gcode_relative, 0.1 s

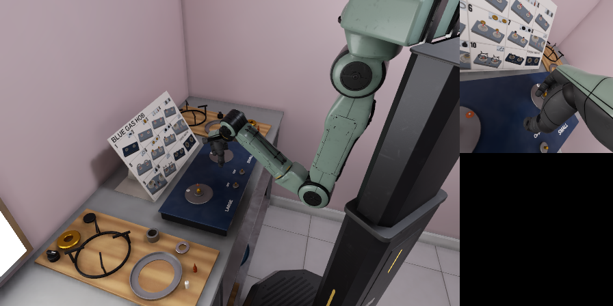R 490 152 125, 0 0 -100, 98 -22 0, 38, tips 20 16 149, 20 93 150, 8 53 89, -14 48 80. Base. Camera -322 630 865, 66 -44 -61, -54 -84 1

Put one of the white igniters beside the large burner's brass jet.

G91 G1 X-12.0 Y10.9 Z-0.4 A0.0 B0.0 C3.8 S24.4
M100 (thumb) -0.5 3.2 0.0
M100 (index) 0.0 -3.4 0.0
